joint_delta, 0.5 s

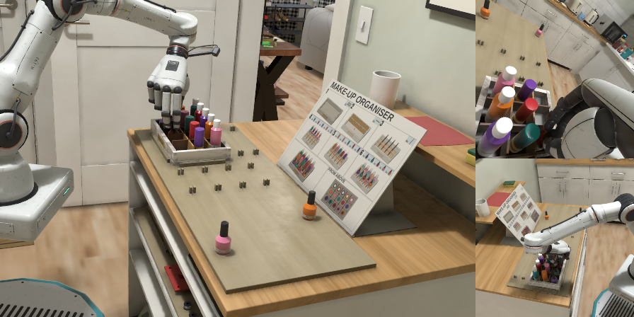R joints -50 26 83 -68 130 98, 449 309 95, -2 -3 -100, -8 -100 4, 6, tips 21 52 176, 34 81 177, 9 78 178, -15 61 80, -31 59 72. Torso joints 361. Camera 702 -1221 668, -3 92 -40, 99 7 8

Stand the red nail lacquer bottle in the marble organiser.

R500501500501499501506t500496500i500503500m500503500r500500500l501500500
